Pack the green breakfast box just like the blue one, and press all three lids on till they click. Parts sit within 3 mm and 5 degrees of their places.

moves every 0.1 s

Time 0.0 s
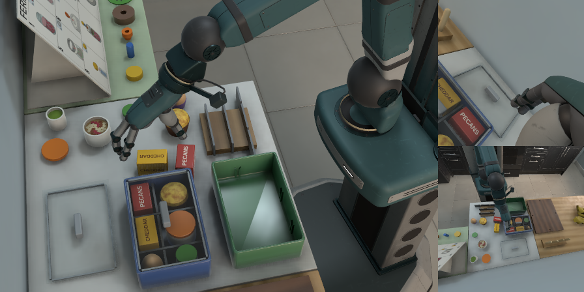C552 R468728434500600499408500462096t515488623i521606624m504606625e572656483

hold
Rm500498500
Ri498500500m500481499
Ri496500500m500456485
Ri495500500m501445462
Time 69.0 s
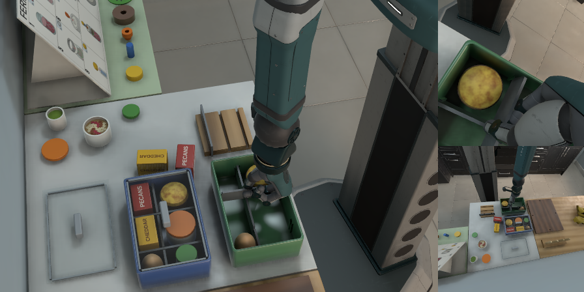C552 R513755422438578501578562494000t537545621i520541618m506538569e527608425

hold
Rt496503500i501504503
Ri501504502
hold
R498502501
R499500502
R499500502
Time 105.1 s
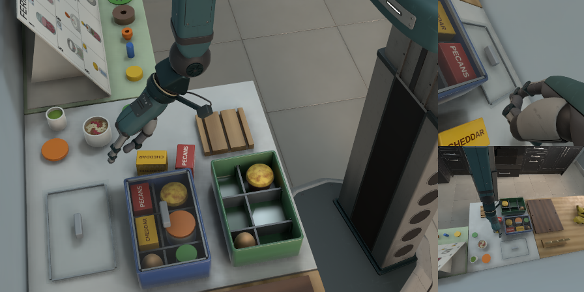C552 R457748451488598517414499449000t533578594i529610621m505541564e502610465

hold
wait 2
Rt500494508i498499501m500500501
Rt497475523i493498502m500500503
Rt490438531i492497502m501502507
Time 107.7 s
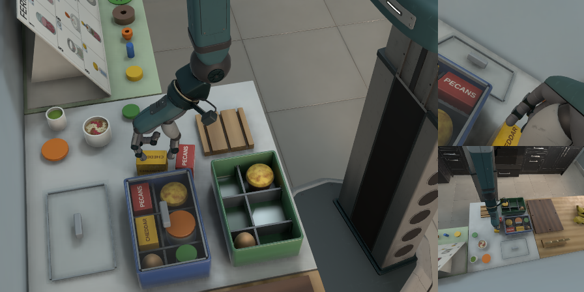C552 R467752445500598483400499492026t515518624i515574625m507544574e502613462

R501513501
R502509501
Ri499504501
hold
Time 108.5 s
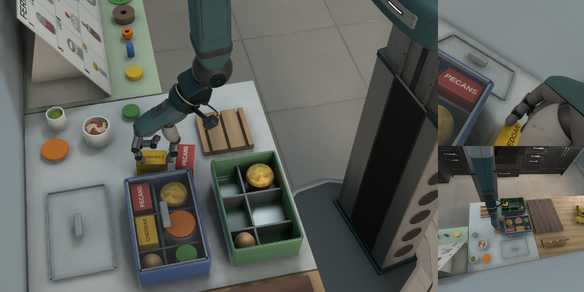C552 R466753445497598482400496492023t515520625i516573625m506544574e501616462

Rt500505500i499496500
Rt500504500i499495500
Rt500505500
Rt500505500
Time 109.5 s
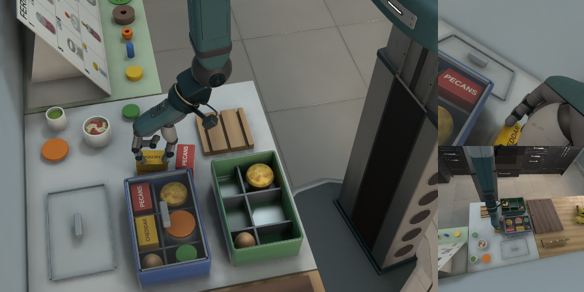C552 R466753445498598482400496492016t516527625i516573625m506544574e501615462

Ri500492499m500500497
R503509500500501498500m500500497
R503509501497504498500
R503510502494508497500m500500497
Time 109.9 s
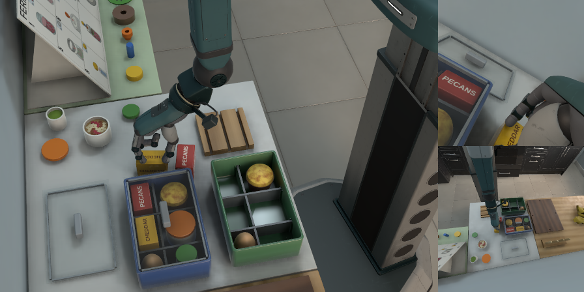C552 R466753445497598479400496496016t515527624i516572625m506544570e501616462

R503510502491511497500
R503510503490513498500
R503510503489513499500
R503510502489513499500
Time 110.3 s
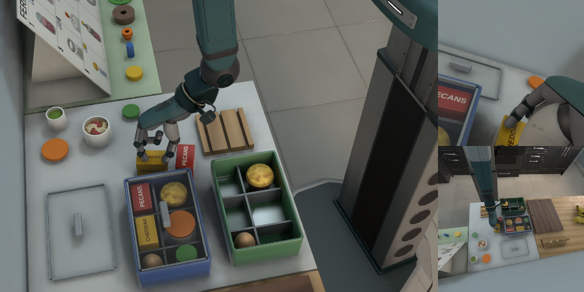C552 R467753446491593465401497515013t513529624i516569625m506544568e501618463

R503510501490511499500
R502510501492508500500
R501510501495505500500
hold
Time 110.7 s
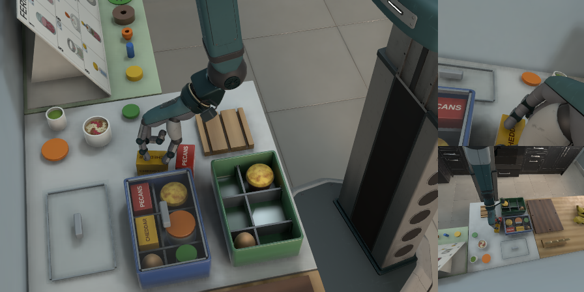C552 R467753446486589456403497525011t513530624i516567625m506544568e500621464

hold
Rt502504499i499496499
R500508500t502509498i500492498m500500499
R500500500t503514497i501487497m500500497
R500488500
R499470500t502508498i501495499m500500497
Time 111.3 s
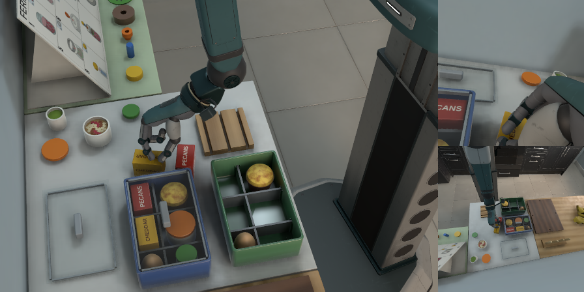C552 R467752446487589457403498525000t516540621i517556622m507544565e501619464

R501457501t501505499i500496499m500501498
R502454500t499490503i498509503m500500501
R501471499t499494503i498505503m500500510
R500491498t499497503
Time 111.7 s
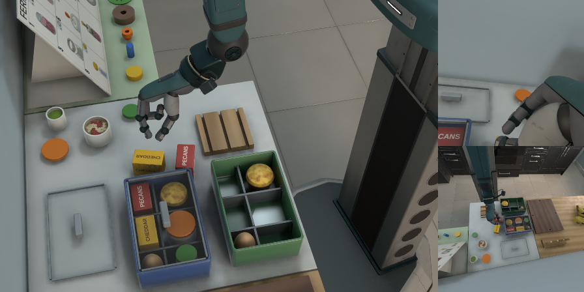C552 R468735446487589456403498525001t515536623i516561625m507543567e504602465

Ri500498501
Rt500504500i501496500
Rt500505500i501495500
R500500500t500505500i500495500
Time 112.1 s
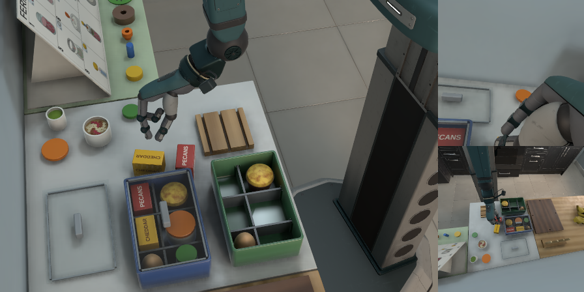C552 R468735446487589456403498525000t515540624i516558625m507544574e504602465

Rt500502500i500497500
R498509500503497499500t500483500i499513500
R495522499507493498500t500474500i499522500
R493530498509491498500t500475500
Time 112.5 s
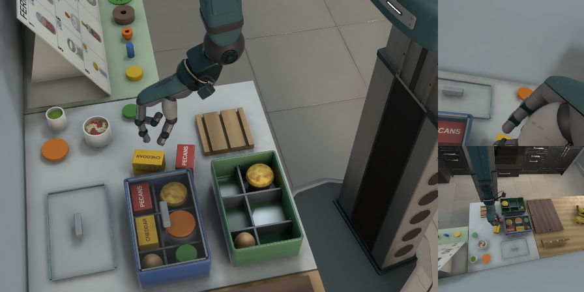C552 R467739445490591461402498521012t515528625i515566626m507544574e503605464

R493531498510490497500t500484500i500514500
R496522499507493498500
hold
R500501501
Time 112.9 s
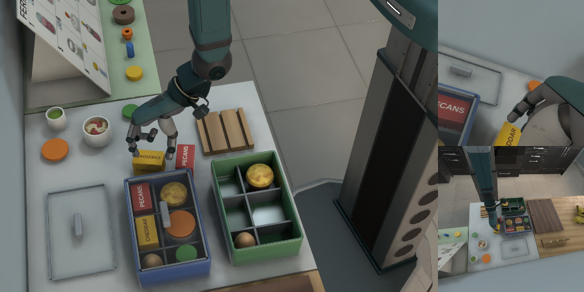C552 R465749445496595469401500511034t515513625i515580626m507544574e502612463

R500500501500500500500
hold
R499499500
R499498500500499501500
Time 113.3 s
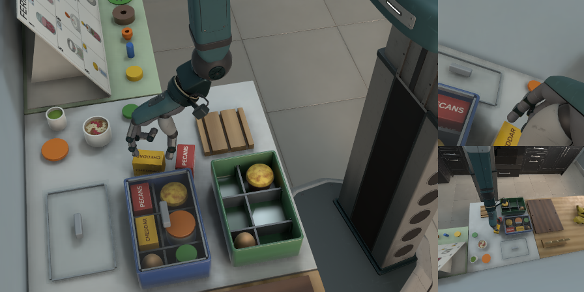C552 R465749445496595469401500511035t515512625i515580626m507544574e502612464

R500499500500499502500
R500500500
hold
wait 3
R500499500
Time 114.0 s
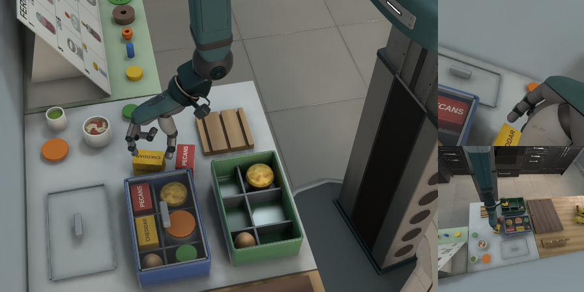C552 R465748445495595469401498510035t515512625i515580626m507544574e502612463

hold
hold
hold
R499499501496507494500t500498500i500503500
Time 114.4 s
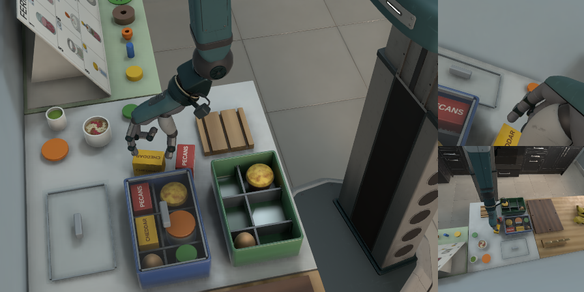C552 R465748445496595469401499511035t515512625i515580626m507544574e502612463

R498498502492514489500
R498497504491518486500
R498497505490521484500
R498498505490523484500
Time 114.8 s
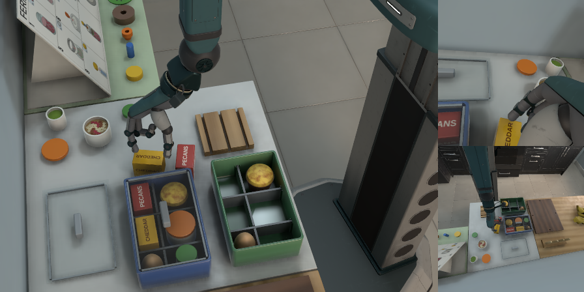C552 R464747446505589455411524538038t515511625i515583626m507544574e502608465

R497497504491524484500
R498497504492524484500
R499498505494524484500
R498497505495525485500
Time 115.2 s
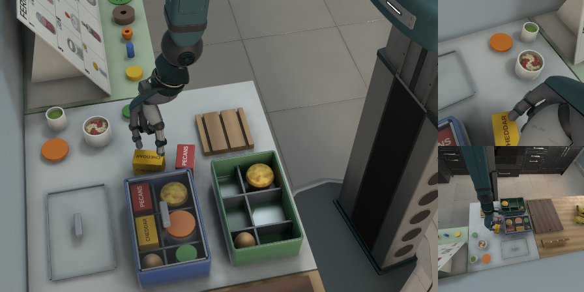C552 R464746447506582443439548562038t515511625i515583626m507544574e502605466

R498497504496525485500
R499497504497525486500
R499497504498526486500
R499497503499526486500
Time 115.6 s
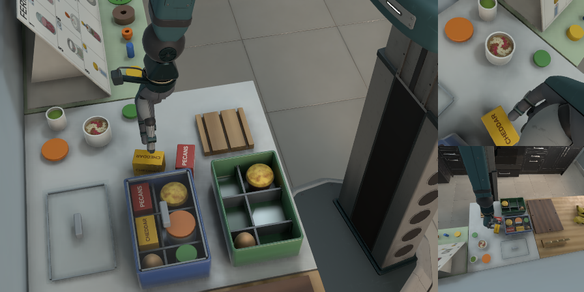C552 R463744448499578438479561577038t515511625i515583626m507544574e503603467

R499497502501525487500
R499503502501519489500
R500510501501512493500
R500509501501506497500
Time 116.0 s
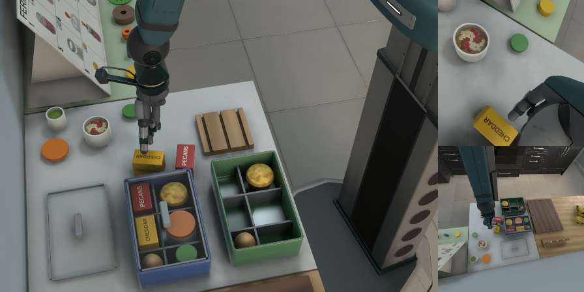C552 R463746449494580440507560579038t515511625i515583626m507544574e502606466

hold
hold
hold
R500510499
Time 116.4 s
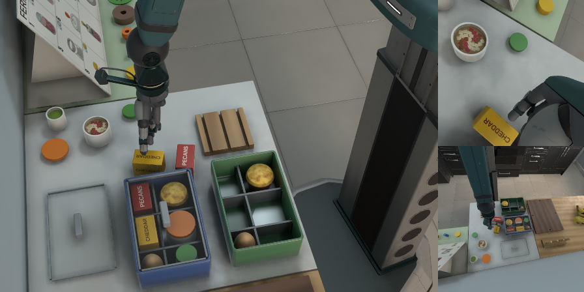C552 R462747449494580440508560579038t515511625i515583626m507544574e502607466

R500520499
R500524499
R500522500
R501517500500500500500
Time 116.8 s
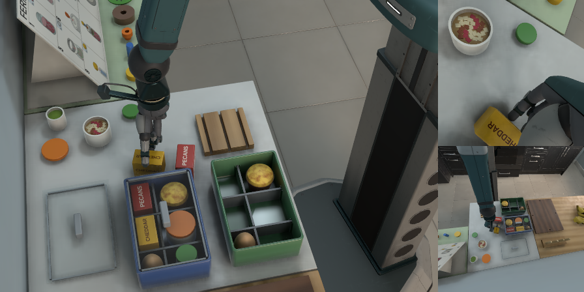C552 R463757449494580440508560579038t515511625i515583626m507544574e500615466

R501512500
R500506500
hold
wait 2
Rt500504500i500496500
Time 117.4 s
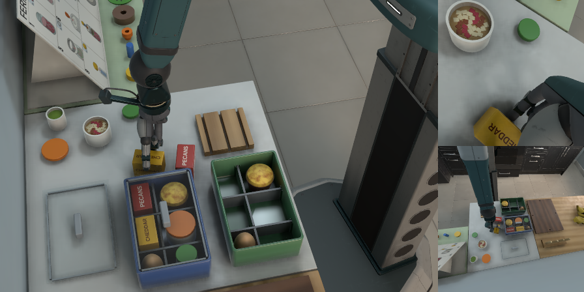C552 R463759449494580440508560579038t515511625i515583626m507544574e500618465

hold
Ri500496500
Rt500504500i500495500
Ri500495500
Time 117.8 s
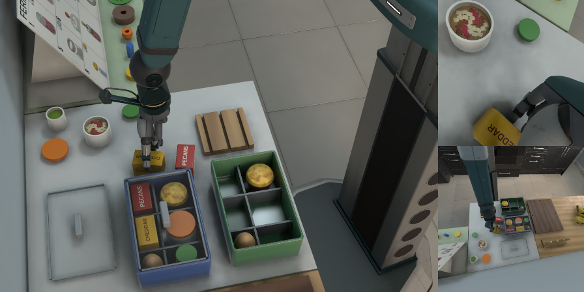C552 R463759449494580440508560579030t515515625i515578626m507544574e500618465

Rt500504499i500494499
Rt500501499i500498499
Rt500505499i500494499m500500498
Rm500500497
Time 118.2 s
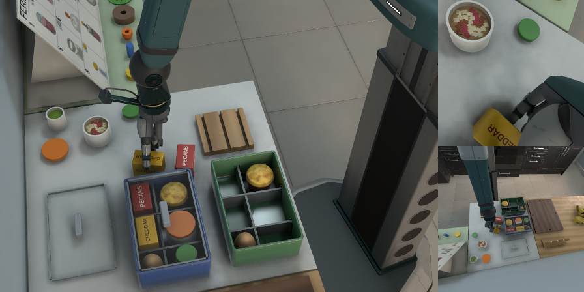C552 R463759449494580440508560579029t515516624i515575625m507544573e500618465

Rm500500497
R498500502500495500500t500506500m500500497
R496500504500486500500m500500497
R495500506500477500500m500500497
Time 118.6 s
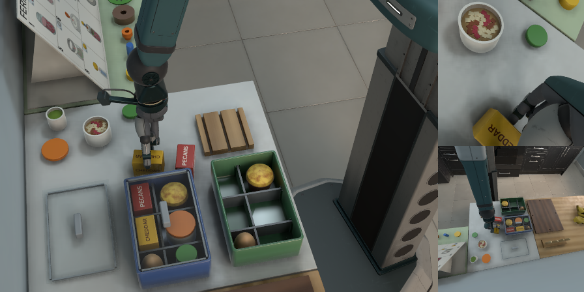C552 R462759450503580440496560580028t515516625i515575625m507544569e500619466

R493501507500472500500
R493501508500470500500
R493500508500469500500
R493500507500469500500m500500499
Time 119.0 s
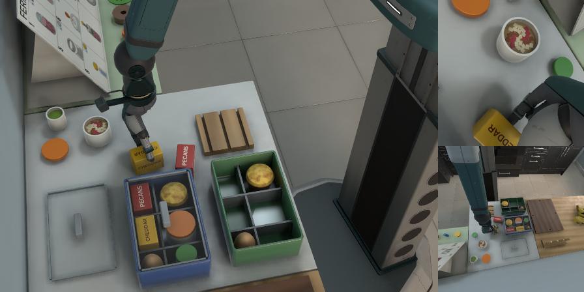C552 R460759454530580448461560570028t515516625i515574625m507544568e499621470

R493501506500469501500
R494501506500469500500
R494500506500469500500
R494500506500469500500
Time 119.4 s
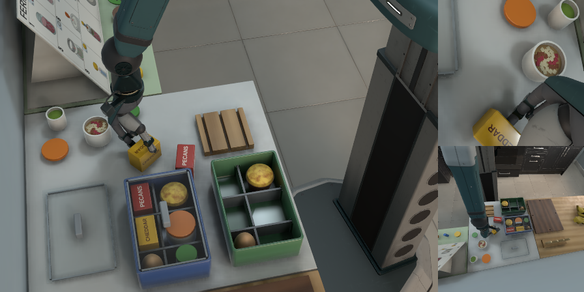C552 R458759457550580467433560544028t515516625i515574625m507544567e498624472

R495500506500469500500
R496501504500469500500
R497501501500469500500
R498500499500469500500
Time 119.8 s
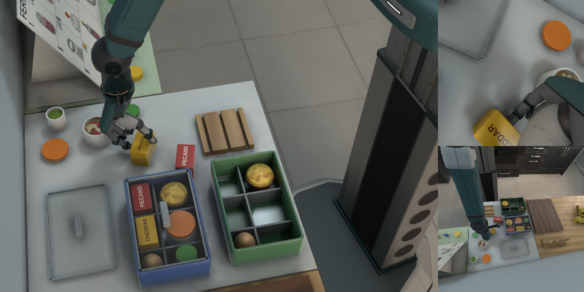C552 R457759459560580494421560509028t516516625i515574625m507544567e498627473

R499500497500469500500
R501501497500469500500
R501500497500469500500
R502500496500469500500
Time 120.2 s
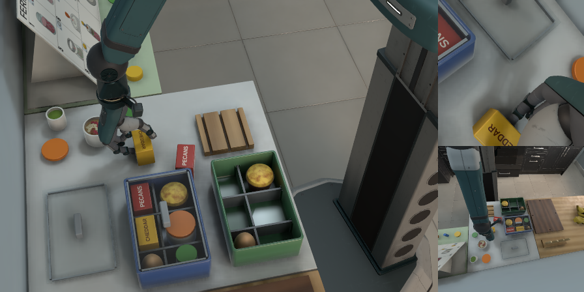C552 R457759459556580522426560471028t515516625i515574625m507544567e498628470

R502501496500469500500
R502500497500470500500t498506499i501496500
R502500497500470500500
R502500497500469500500
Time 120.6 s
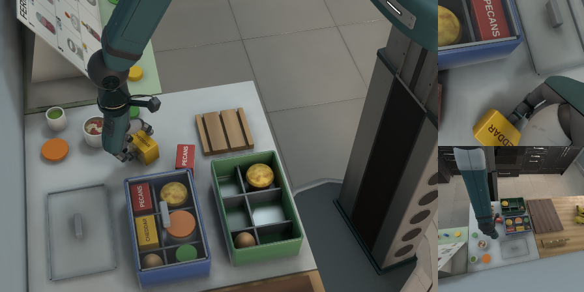C552 R457759459540580545446560441028t514516625i515575625m507544567e499628467

R503501498500469500500
R504501499500469500500
R504500499500469499500
R504500499500469499500
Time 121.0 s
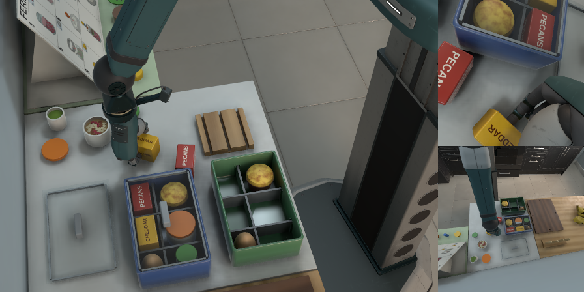C552 R458759458515580558480560423028t514516625i515574625m507544567e500627465

R504500499500469500500
R503500500500469500500
R504501501500469499500
R504501501500469500500
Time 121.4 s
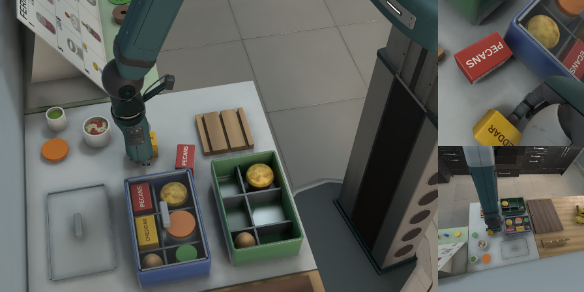C552 R458759459487580559517560422028t514516625i515574625m507544567e500625463

R504500501500469500500t501505499
R504500501500469499500
R503501502500470499500
R502501503500469500500
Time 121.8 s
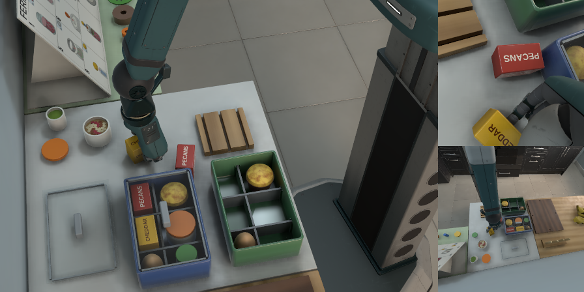C552 R458759459462580546551560439028t515516624i515574625m507544567e501622462

R503500503500469500500
R502500503500472500500
R501500503500476500500
R501500502500483500500
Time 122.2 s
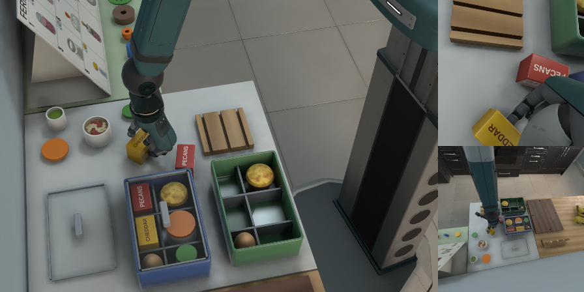C552 R459759459446580528571560463028t515516624i515574625m507544567e501620463

R500500500500492500500
R500501500
hold
hold
Rt499503500i500498500
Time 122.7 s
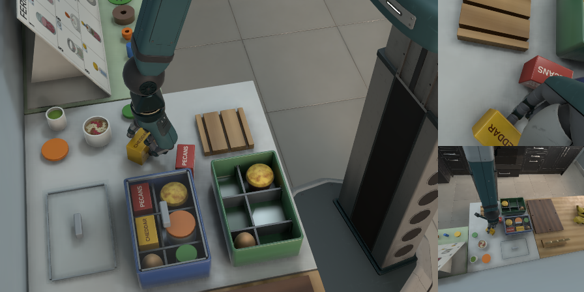C552 R459759459445580526572560466028t515516624i515574625m507544567e501620463

Rt500501500i500501500
Rt500498500i500502500
R500500500t500496500i500505500
Rt500494500i500508500m500500502
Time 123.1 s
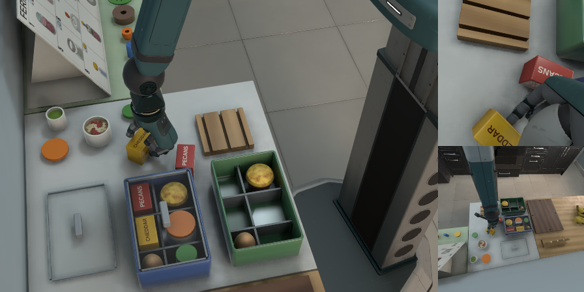C552 R459759459445580526572560466032t515514624i515577626m507544567e501620463

Rt500496500i500506500m500500504
Rt500499500m500500505
Rm500500505
R500493500t500501500
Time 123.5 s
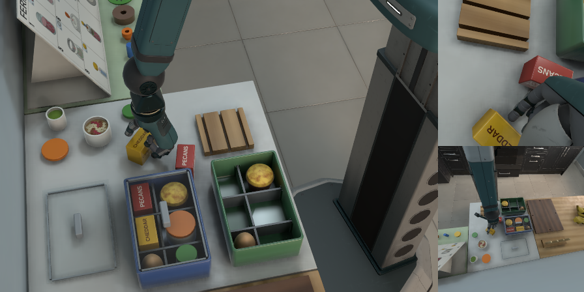C552 R459759459445580526572560466038t515510624i515582626m507544572e501620463

R500479500
R500468500500502500500
R500463500500506501500
R500471499499514503500
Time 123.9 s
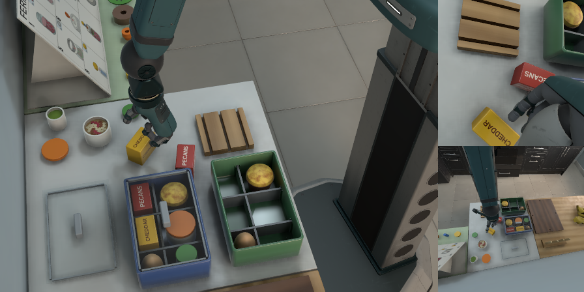C552 R459747459446579528570561463037t515511624i515582626m507544574e502608463

R499488498497524506500m500500501
R498499498496529507500
R498502499495531507500
R499502499494531506500
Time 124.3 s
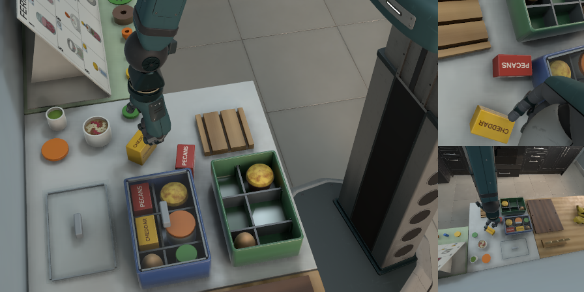C552 R458744459453577544543563436037t515511624i515582626m507544574e503605463

R499501499493530506500
R498501499492530506500
R498501499492530506500
R498501500491530505500
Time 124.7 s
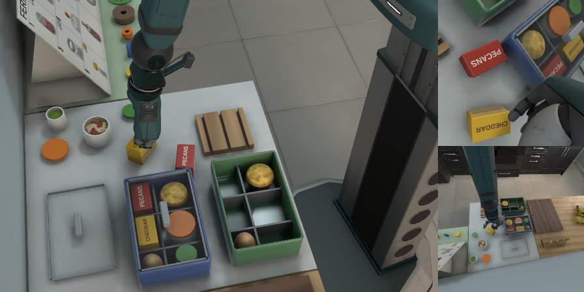C552 R458745459469579554503557418037t515511624i515582626m507544574e503605464

R498501500490529505500
R498501500489529505500
R498501501489529505500
R498501501488529505500
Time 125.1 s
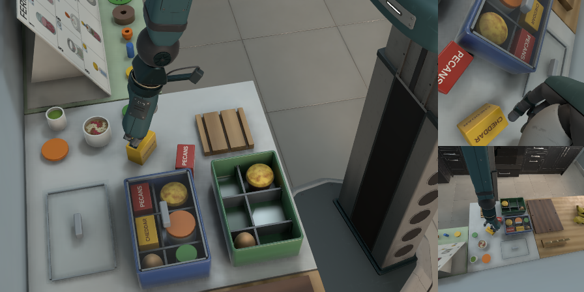C552 R458745459487585550461542418037t515511624i515582626m507544574e503604466

R499501501487529505500
R499500502487528505500
R499500502486528504500
R499501502485528504500
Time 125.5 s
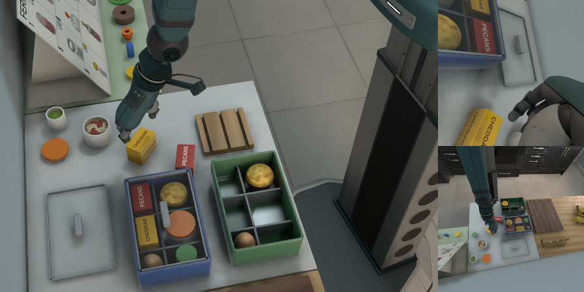C552 R458746459500594535426523437037t515511624i515582626m507544574e502604468

R499501503485527504500
R500501503484527504500
R500501503483527505500
R501502504483526505500
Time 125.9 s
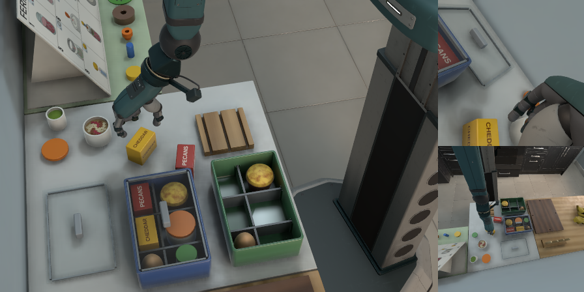C552 R458746460503599510405506469037t515511624i515582626m507544574e501606471

R501502504482525504500
R501502503481525504500
R500502503480525505500
R501503504480524505500
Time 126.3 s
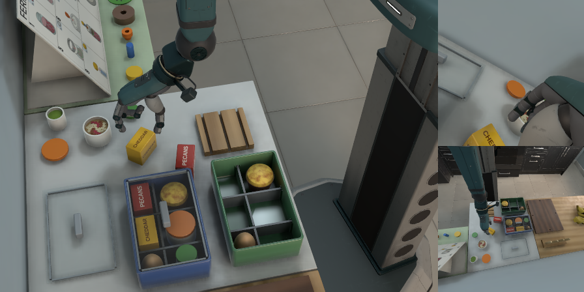C552 R458747460495598481400496507037t515511624i515582626m507544574e500610473

R502503504479523504500
R502503503480521504500
R502504503483517504500
R501503502488512503500
